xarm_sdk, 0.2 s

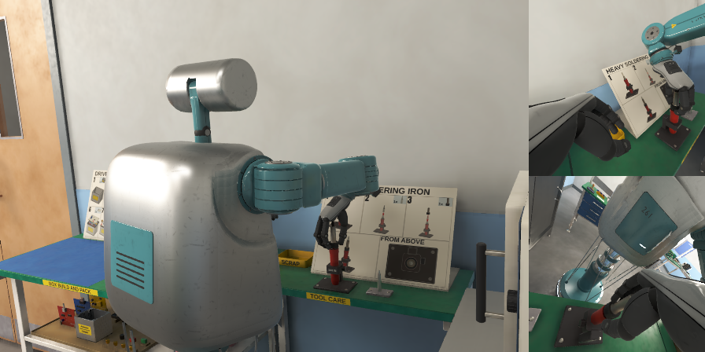R 478 -33 135, 0 -1 -100, -97 24 -1, 33, tips 15 22 124, 21 71 125, 4 71 125. L 416 167 199, 7 -50 -86, -100 0 -8, 21, tips 15 -29 124, 21 -65 126, 4 -65 125. Base. Camera -626 -941 586, 67 72 -17, 72 -69 -7
right.set_servo_cartesian([477.7, -32.8, 134.9, -179.7, -0.3, -104.0])
right.set_gripper_position(295)
right.move_thumb(14.9, 22.5, 123.9)
right.move_index(20.9, 70.5, 125.1)
right.move_middle(3.8, 71.0, 125.2)
left.set_servo_cartesian([415.8, 167.4, 199.2, -174.8, -29.8, -92.7])
left.set_gripper_position(189)
left.move_thumb(15.3, -28.6, 124.1)
left.move_index(21.0, -64.6, 125.6)
left.move_middle(4.3, -65.2, 124.9)
base.move(0.0, 0.0, 0.0)

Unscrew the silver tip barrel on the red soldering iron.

right.set_servo_cartesian([477.2, -33.1, 135.0, -179.7, 0.0, -130.5])
right.set_gripper_position(294)
right.move_thumb(14.7, 22.5, 123.9)
right.move_index(21.3, 70.5, 125.3)
right.move_middle(4.1, 71.6, 125.2)
left.set_servo_cartesian([416.0, 167.5, 199.4, -174.8, -29.8, -92.7])
left.move_thumb(15.4, -28.1, 124.5)
left.move_index(21.0, -64.5, 125.8)
left.move_middle(4.3, -65.3, 124.8)
base.move(0.0, -0.1, 0.0)
